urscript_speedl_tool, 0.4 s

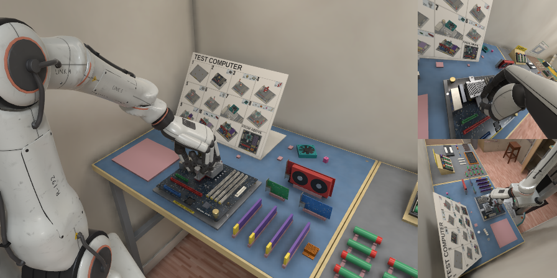R -58 591 733, -1 100 2, 100 0 9, 14, tips 21 48 177, 34 82 178, 9 85 178, -14 57 93, -30 56 84. Base. Camera 667, -2 56 83, 100 4 0

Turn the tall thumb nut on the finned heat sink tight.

speedl(in_tool([0.001, 0.003, 0.002, -0.01, -0.01, 1.99]), a=5)
rq_move(255)
set_thumb([0.008, 0.073, -0.028])
set_index([-0.006, -0.036, -0.013])
set_middle([-0.002, -0.035, -0.015])
set_ring([-0.001, 0.001, -0.014])
set_little([0.003, 0.003, -0.013])
set_base([0.000, 0.000, 0.000])
